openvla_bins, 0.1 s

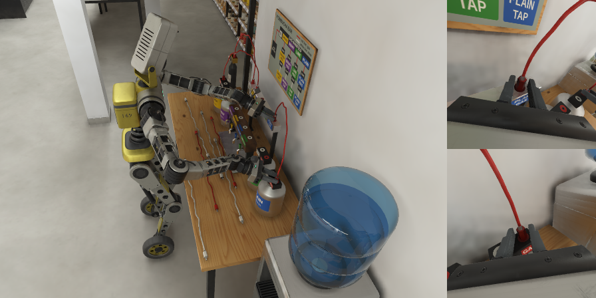R 235 132 1480, 93 35 8, -19 66 -73, 29. L 253 -163 1662, 87 49 -6, -39 61 -69, 26. Base. Camera 1321, 4 -74 -67

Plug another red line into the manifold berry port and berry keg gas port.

121 126 128 127 128 128 68 121 124 129 128 128 128 61 128 128 128
